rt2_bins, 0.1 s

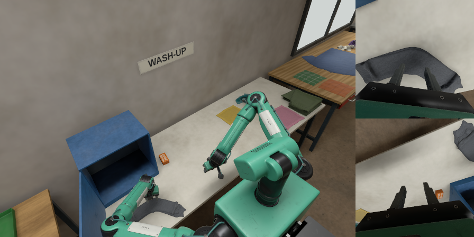R 467 -110 225, 34 0 -94, 16 99 6, 44. L 603 258 67, 0 0 -100, -45 -89 0, 50. Base. Camera -91 420 1326, 65 -39 -65, -58 -81 -8

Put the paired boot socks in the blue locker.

0 128 128 128 128 128 128 152 128 128 126 128 128 128 138 128 128 128
